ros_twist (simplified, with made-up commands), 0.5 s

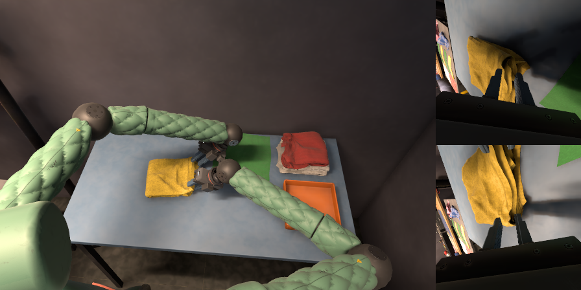R 642 -130 53, 11 68 -73, 12 -74 -67, 25. L 762 -126 51, -14 67 -73, 2 -74 -68, 25. Base. Camera 10 -309 1097, 63 8 -77, 11 -99 -1

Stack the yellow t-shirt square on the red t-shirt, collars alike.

right_twist: {linear: {x: 0.000, y: -0.022, z: 0.051}, angular: {x: -0.53, y: 0.00, z: -0.04}}
right_gripper: {position: 0.043}
left_twist: {linear: {x: 0.001, y: -0.022, z: 0.051}, angular: {x: -0.52, y: -0.02, z: 0.04}}
left_gripper: {position: 0.043}
cmd_vel: {linear: {x: 0.000, y: 0.000}, angular: {z: 0.000}}
